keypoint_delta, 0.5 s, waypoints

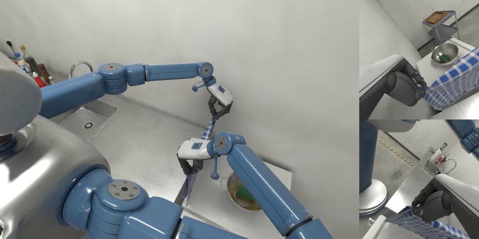R 64 785 452, -1 100 2, -90 -2 45, 0, tips 20 51 177, 34 68 177, 6 67 177, -14 61 79, -31 59 72. L 240 789 797, 1 100 -1, -89 1 45, 0, tips 23 -49 174, 34 -67 177, 5 -62 174, -15 -61 80, -31 -59 72. Camera 1149, 2 72 69, 100 -3 0

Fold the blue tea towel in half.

R500500500t505535486i495486494m501487492r500500500l501500500 L500500500500500500500500500t502476491i494514494m502507496r500500500l501501500
